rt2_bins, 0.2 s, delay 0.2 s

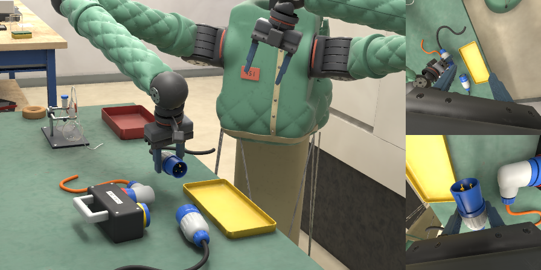R 749 -105 94, -23 -7 -97, 73 -67 -13, 48. L 645 95 325, 4 -27 -96, -4 96 -27, 70. Camera 2065 371 651, -91 -27 -32, -30 95 4

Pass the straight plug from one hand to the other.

0 128 136 141 151 139 119 165 131 125 127 108 126 132 93
